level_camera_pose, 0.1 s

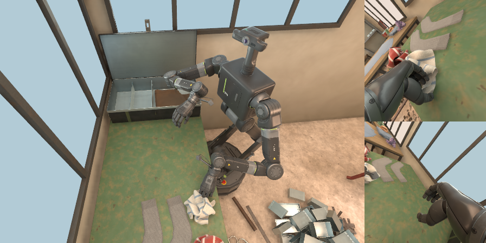R -1 875 710, -24 94 -25, -64 -35 -69, 44, tips 15 17 124, 21 76 125, 4 77 125, -12 77 121, -28 79 110. L 123 1117 411, -3 100 -3, 45 5 89, 32, tips 14 -13 125, 21 -61 125, 4 -58 126, -12 -57 122, -27 -59 109. Base. Camera 1933, 0 77 64, 100 0 0
R500719428476594475436465431044t500500500i500500500m500500500r500500500l500500500 L531779353497600497545505589032t500500500i500500500m500500500r500500500l500500500 B500500500

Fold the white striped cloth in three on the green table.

R500719427476594475436465431044l500501499 L531780352496600494545507589015t501494500i500504500m500505500r500505500l500505500
